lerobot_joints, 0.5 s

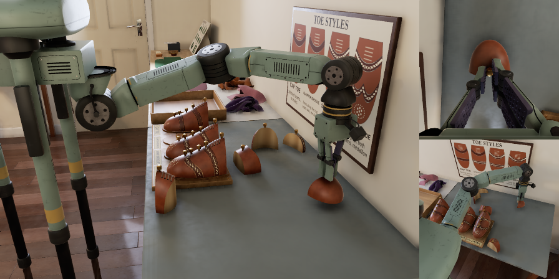R joints -7 108 99 62 70 91 21, 810 -265 894, 1 0 -100, -97 -25 -1, 9. Torso joints 593. Base. Camera 405 -995 1312, 13 91 -39, 99 -15 -1
{"j1.pos": -6.9, "j2.pos": 108.4, "j3.pos": 98.6, "j4.pos": 62.3, "j5.pos": 70.3, "j6.pos": 91.2, "j7.pos": 21.4, "grip.pos": 7, "t1.pos": 593.3, "forward.pos": 0.0, "left.pos": 0.0, "turn_left.pos": 0.0}

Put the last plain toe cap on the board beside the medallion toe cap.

{"j1.pos": -28.7, "j2.pos": 111.9, "j3.pos": 84.4, "j4.pos": 88.3, "j5.pos": 68.5, "j6.pos": 95.7, "j7.pos": 36.6, "grip.pos": 0, "t1.pos": 593.9, "forward.pos": -0.1, "left.pos": -0.2, "turn_left.pos": 0.0}
